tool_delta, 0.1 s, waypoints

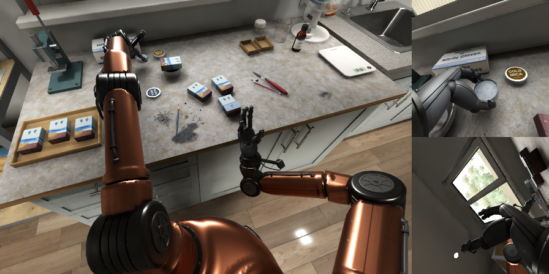R 135 409 342, 0 -100 0, -28 0 96, 71, tips 12 -2 105, 20 81 105, 5 81 106, -9 33 55. L -295 510 798, 39 84 38, 70 0 -71, 48, tips 13 -9 104, 20 -71 105, 5 -69 105, -9 -36 47. Camera 568, 0 82 57, 100 0 0

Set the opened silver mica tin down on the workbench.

R500500500500500501500t500500500i500500500m500500500r500501498 L477499535500500500485t501489500i500506501m500506499r500501501
